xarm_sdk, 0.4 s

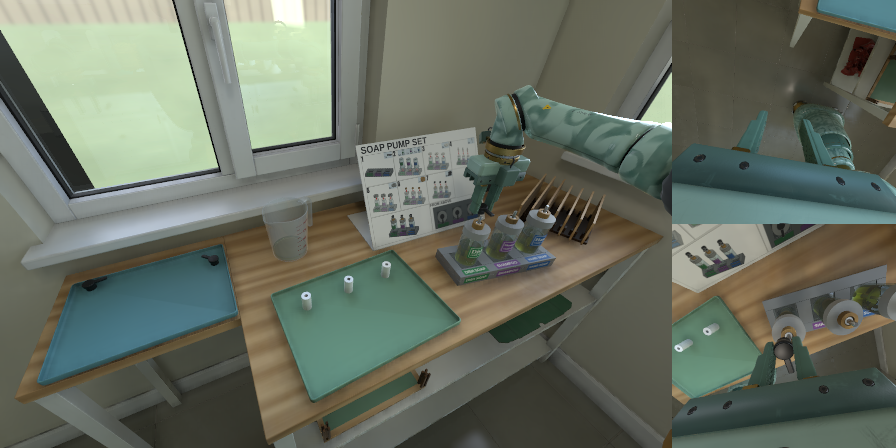R 518 -559 199, 0 0 -100, -22 -98 0, 24. L 401 403 227, 0 1 -100, -1 -100 -1, 46. Base. Head -24 37. Camera 167 -36 553, 73 -33 -60, -41 -91 0
right.set_servo_cartesian([517.7, -559.4, 198.9, -179.9, -0.1, -12.7])
right.set_gripper_position(187)
left.set_servo_cartesian([401.3, 402.8, 226.7, -179.7, -0.3, -0.3])
left.set_gripper_position(354)
base.move(0.0, 0.0, 0.0)
head.move(-24.1, 37.1)

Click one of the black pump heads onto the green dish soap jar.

right.set_servo_cartesian([512.2, -566.0, 199.1, -179.9, 0.0, -12.7])
right.set_gripper_position(0)
left.set_servo_cartesian([401.3, 402.7, 226.7, -179.7, -0.3, -0.3])
head.move(-24.0, 37.1)
